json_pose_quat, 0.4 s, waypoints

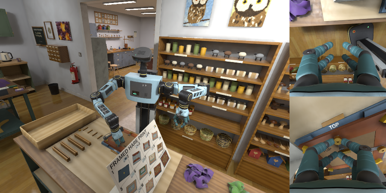R 490 -26 62, -17 12 -98, -60 -80 0, 13, tips 18 -15 130, 19 15 130, -19 5 127, -19 -6 127. L 320 372 212, 0 0 -100, -32 -95 0, 21, tips 18 19 131, 19 -19 131, -19 -19 131, -19 19 131. Base. Camera 1159 336 787, -87 -25 -42, -29 96 4
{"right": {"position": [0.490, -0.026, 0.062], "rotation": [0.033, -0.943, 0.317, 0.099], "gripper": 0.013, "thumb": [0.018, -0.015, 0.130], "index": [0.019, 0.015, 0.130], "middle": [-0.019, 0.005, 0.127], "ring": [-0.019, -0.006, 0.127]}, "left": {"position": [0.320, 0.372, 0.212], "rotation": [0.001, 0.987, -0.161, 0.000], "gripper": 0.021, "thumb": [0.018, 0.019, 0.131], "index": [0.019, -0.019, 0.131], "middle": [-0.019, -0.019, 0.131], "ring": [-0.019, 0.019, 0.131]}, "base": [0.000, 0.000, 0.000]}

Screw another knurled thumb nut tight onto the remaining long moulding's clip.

{"right": {"position": [0.496, -0.020, 0.063], "rotation": [0.054, -0.843, 0.528, 0.089], "gripper": 0.000, "thumb": [0.018, 0.009, 0.119], "index": [0.019, -0.020, 0.109], "middle": [-0.019, -0.017, 0.112], "ring": [-0.019, 0.018, 0.112]}, "left": {"position": [0.320, 0.371, 0.212], "rotation": [0.001, 0.987, -0.161, -0.002]}, "base": [-0.001, 0.000, -0.001]}
